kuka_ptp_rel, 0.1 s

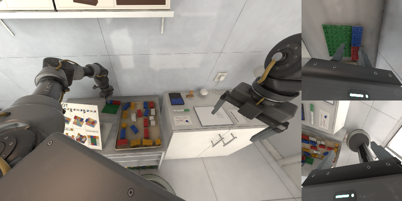R joints 135 24 -103 128 -68 36 -133, 381 -145 404, 0 0 -100, -51 -86 0, 110. L joints 89 52 -123 60 -59 16 17, 534 583 62, 0 0 -100, 100 8 0, 42. Torso joints 751. Base. Camera 124 32 687, 63 27 -73, 39 -92 0

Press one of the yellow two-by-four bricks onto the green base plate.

R: PTP_REL {A1 -0.03, A2 0.00, A3 -0.05, A4 -0.07, A5 -0.02, A6 -0.02, A7 -0.10}
L: PTP_REL {A1 0.94, A2 0.61, A3 -0.26, A4 5.74, A5 0.38, A6 -2.76, A7 -3.60}
